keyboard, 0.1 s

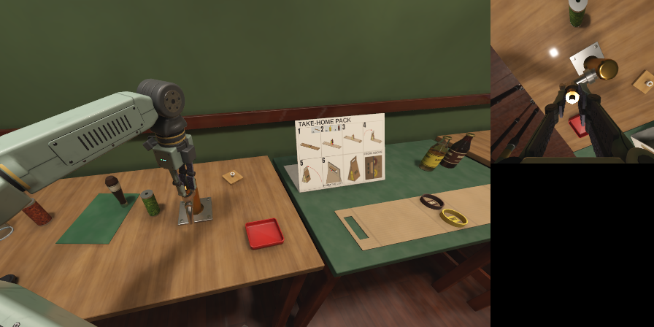R -169 367 385, 0 100 0, 31 0 95, 20. Base. Camera 1362, 0 60 80, 100 0 0

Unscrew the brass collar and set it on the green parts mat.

> f1 z10
